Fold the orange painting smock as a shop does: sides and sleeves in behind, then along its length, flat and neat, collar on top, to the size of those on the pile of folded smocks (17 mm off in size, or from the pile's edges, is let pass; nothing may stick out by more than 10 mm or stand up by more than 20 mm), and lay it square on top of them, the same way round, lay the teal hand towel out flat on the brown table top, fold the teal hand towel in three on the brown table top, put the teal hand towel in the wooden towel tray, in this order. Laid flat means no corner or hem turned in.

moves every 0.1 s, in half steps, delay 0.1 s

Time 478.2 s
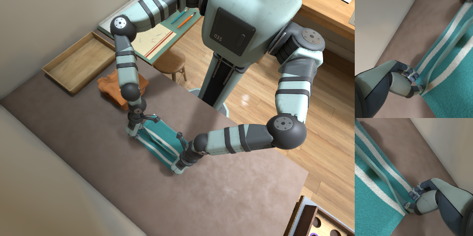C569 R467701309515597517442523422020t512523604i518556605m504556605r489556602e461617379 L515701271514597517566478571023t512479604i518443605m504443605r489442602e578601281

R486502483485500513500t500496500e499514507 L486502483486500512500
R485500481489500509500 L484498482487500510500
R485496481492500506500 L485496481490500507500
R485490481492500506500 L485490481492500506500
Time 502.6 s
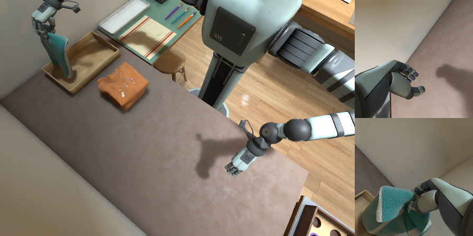C569 R374648398477593470444462426008t507532603i517551605m503553605r489551603e460602458 L566671268495600493564509577027t513480604i518441605m504440605r489440603e648595290

hold
hold
hold
hold
R503494500
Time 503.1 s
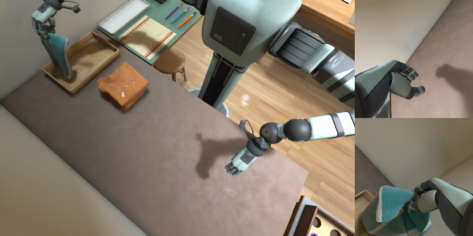C569 R374648398477593470444462426008t507532603i517551605m503553605r489551603e460602458 L566671268495600493564509577027t513480604i518441605m504440605r489440603e648595290

hold
hold
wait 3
R503498497497500500500
R501500490496500502500
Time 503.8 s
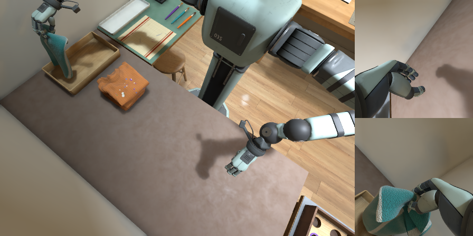C569 R374647398477592470444462426008t507532603i517551605m503553605r489551603e460602458 L566671268495600493564509577027t513480604i518441605m504440605r489440603e648595290

R500502483492500506500
R501504479489502509500
R502508477487502510500
R504510479486500509500
